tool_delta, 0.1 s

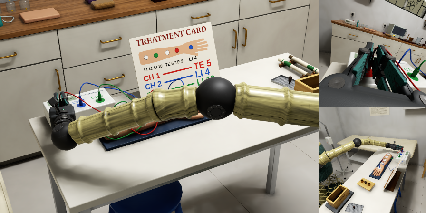R -372 773 1378, -26 0 97, 97 -1 26, 11. Camera 885, -2 51 86, 100 3 0

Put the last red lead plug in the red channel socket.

R497500499500500500490
